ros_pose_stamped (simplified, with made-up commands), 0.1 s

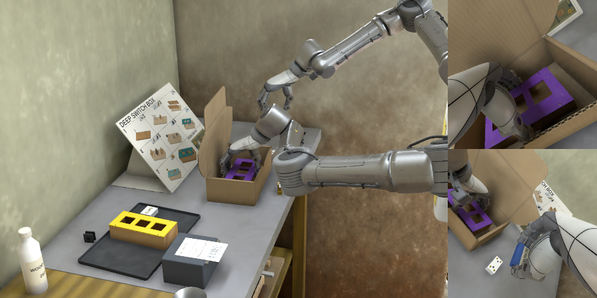R 711 -352 1074, 11 -3 -99, 87 48 8, 44, tips 13 19 134, 25 79 135, 6 80 135, -11 81 131. L 739 -139 934, 0 0 -100, -99 -17 0, 83, tips 10 0 134, 25 -98 135, 7 -99 136, -11 -99 132. Base. Camera 34 1345 1803, 42 -80 -43, -90 -44 -4
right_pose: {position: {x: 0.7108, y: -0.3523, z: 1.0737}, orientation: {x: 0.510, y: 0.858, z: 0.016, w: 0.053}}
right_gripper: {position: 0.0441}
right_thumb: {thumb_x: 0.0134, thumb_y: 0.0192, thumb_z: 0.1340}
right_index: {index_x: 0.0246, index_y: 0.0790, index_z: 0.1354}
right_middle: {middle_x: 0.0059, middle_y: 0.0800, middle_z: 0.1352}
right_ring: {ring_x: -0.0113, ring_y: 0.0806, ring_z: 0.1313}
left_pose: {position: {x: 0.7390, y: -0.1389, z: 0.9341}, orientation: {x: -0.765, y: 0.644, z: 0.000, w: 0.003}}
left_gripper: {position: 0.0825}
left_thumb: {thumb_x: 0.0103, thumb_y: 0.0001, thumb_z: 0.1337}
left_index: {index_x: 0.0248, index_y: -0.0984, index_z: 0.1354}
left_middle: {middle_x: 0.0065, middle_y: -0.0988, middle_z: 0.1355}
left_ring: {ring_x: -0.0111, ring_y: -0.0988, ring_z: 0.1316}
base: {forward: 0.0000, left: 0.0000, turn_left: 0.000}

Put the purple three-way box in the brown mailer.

right_pose: {position: {x: 0.7108, y: -0.3523, z: 1.0739}, orientation: {x: 0.510, y: 0.858, z: 0.016, w: 0.054}}
right_gripper: {position: 0.0295}
right_thumb: {thumb_x: 0.0114, thumb_y: 0.0411, thumb_z: 0.1290}
right_index: {index_x: 0.0238, index_y: 0.0676, index_z: 0.1331}
right_middle: {middle_x: 0.0063, middle_y: 0.0728, middle_z: 0.1341}
right_ring: {ring_x: -0.0112, ring_y: 0.0778, ring_z: 0.1306}
left_pose: {position: {x: 0.7379, y: -0.1382, z: 0.9407}, orientation: {x: -0.765, y: 0.645, z: 0.000, w: 0.003}}
left_gripper: {position: 0.0834}
left_thumb: {thumb_x: 0.0103, thumb_y: 0.0001, thumb_z: 0.1347}
left_index: {index_x: 0.0248, index_y: -0.0994, index_z: 0.1354}
left_middle: {middle_x: 0.0065, middle_y: -0.1008, middle_z: 0.1355}
left_ring: {ring_x: -0.0111, ring_y: -0.1003, ring_z: 0.1315}
base: {forward: -0.0001, left: -0.0001, turn_left: 0.000}
